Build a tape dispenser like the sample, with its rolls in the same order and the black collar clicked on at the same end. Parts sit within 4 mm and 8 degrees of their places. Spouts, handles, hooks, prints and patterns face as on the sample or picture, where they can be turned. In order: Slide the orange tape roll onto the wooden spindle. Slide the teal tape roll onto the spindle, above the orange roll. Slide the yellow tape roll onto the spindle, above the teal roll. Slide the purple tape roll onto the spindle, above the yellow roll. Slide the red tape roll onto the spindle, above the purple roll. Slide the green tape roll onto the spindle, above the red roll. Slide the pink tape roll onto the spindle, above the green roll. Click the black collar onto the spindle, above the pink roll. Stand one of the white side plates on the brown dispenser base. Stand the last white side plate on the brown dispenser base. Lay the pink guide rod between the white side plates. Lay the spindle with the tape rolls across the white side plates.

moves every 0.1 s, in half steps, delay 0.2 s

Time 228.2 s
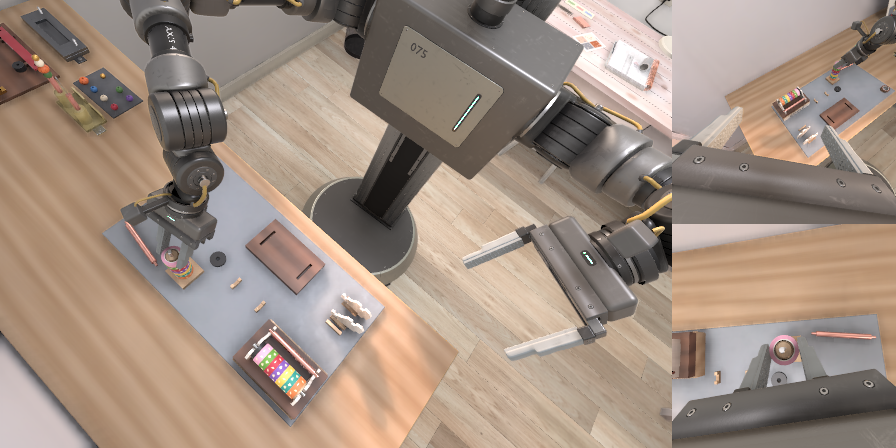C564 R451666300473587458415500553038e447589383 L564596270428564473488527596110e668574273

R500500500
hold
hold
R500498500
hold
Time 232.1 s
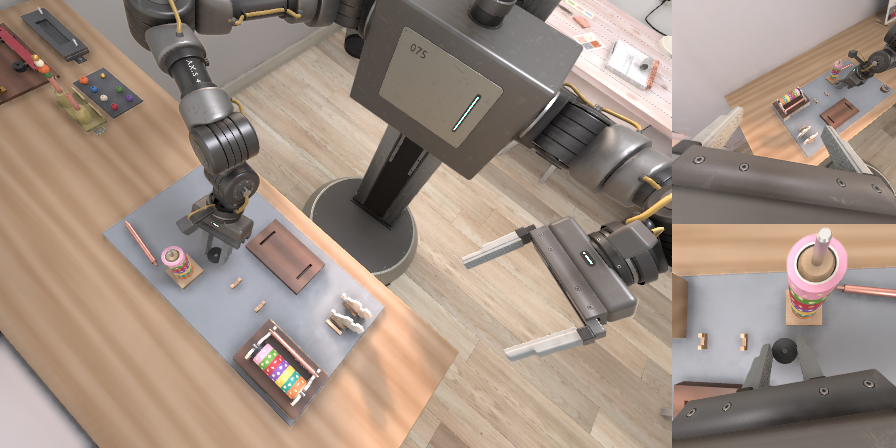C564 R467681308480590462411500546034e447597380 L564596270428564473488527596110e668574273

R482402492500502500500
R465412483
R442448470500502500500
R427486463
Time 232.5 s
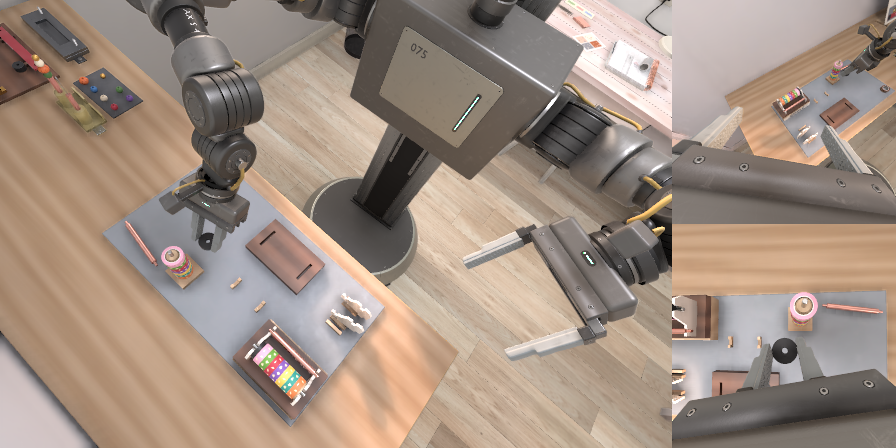C564 R465657306480590462412500547034e449580384 L564596270428564473488527596110e668574273

R439516468501502502500
R461526478
R484518491
hold
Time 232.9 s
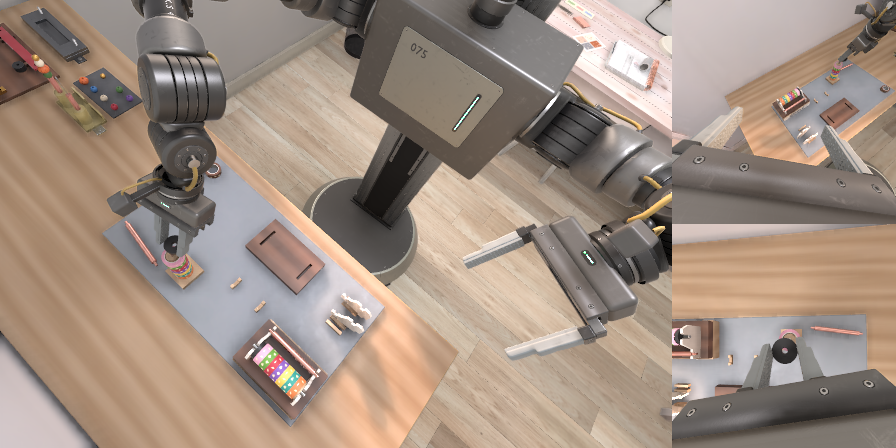C564 R452655300479591464412499548034e449582382 L564597270428564473488527596110e668574273

hold
hold
R500504500
R500506500
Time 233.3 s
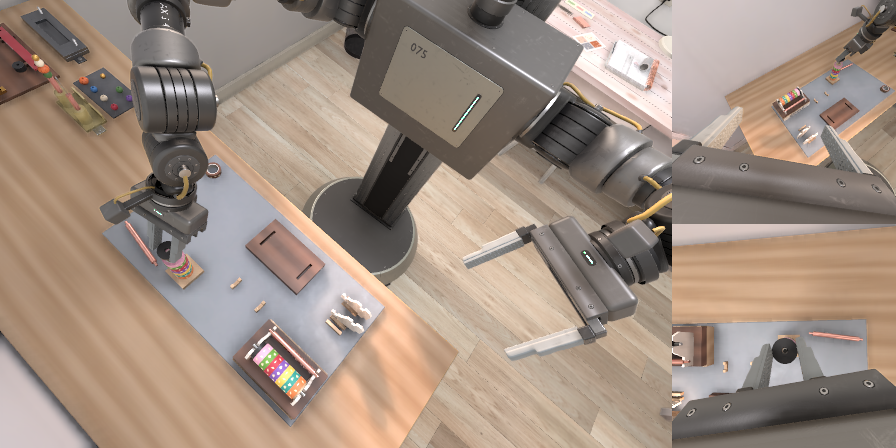C564 R451656299479591463412499548034e449583382 L564596270428564473488527596110e668574273

R501508502
R501508502
R501508502
R500510500
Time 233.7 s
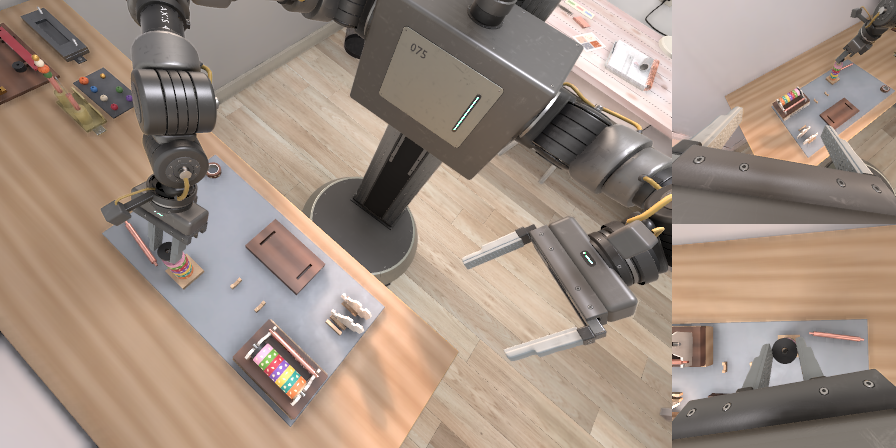C564 R451657299479591463412499548034e449583382 L564596270428564473488527596110e668574273

hold
hold
hold
R500506500
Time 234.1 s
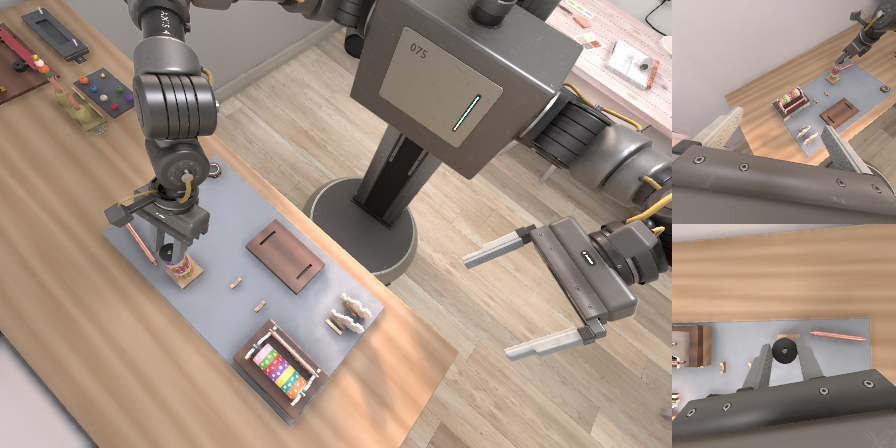C564 R451659299479591463412499548034e449584382 L564596270428564473488527596110e668574273

R500512500
R500518500
R500520500
R500522500
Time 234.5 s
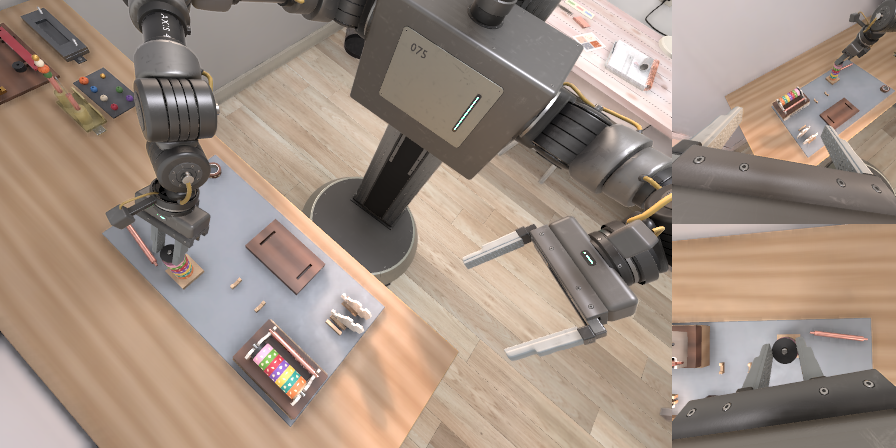C564 R451661299479591463412499548034e448585382 L564596270428564473488527596110e668574273

R499530503
R498540501
R498548501
hold
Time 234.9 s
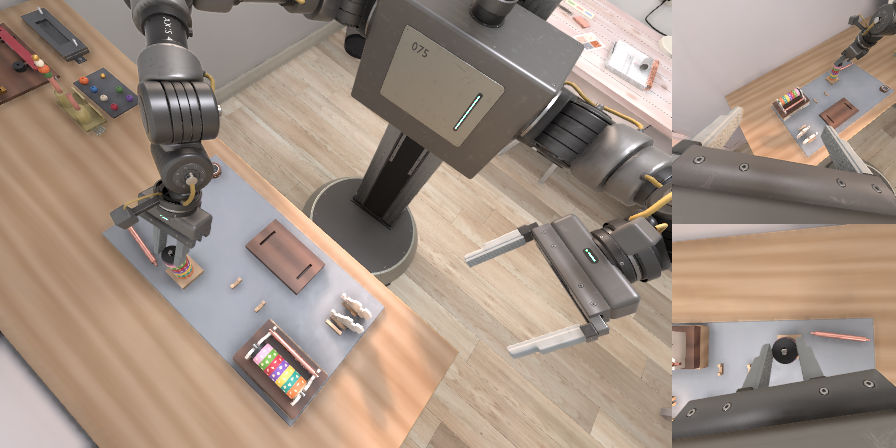C564 R451662299477589461413499548034e448587382 L565596271428564473488527596110e668574273

hold
R496534502
R496522502
R496512502
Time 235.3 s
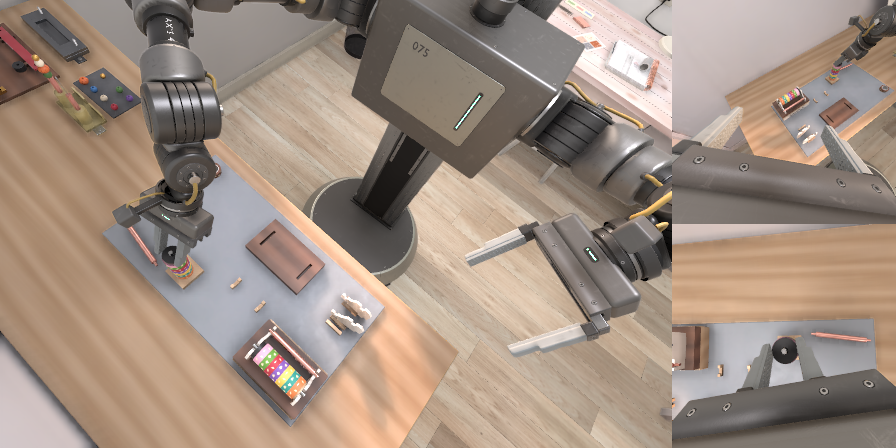C564 R452662299477589461413499549033e448587382 L565596271428564473488527596110e668574273

R498502501
R498500501e506488494
Re506488494
hold
